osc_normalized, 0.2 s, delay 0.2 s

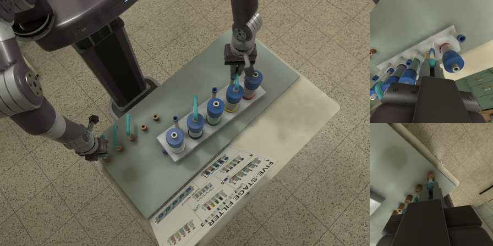R 330 -313 921, 1 0 -100, -62 -79 0, 13. L 471 225 1052, 3 -2 -100, 68 74 1, 13. Base. Camera 716 -197 1854, -27 19 -95, 67 74 -4

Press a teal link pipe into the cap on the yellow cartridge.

[0.000, 0.000, 0.000, 0.000, 0.000, 0.000, 1.00, 0.000, 0.000, 0.000, 0.000, 0.000, 0.000, 0.99, 0.000, 0.000, 0.000]
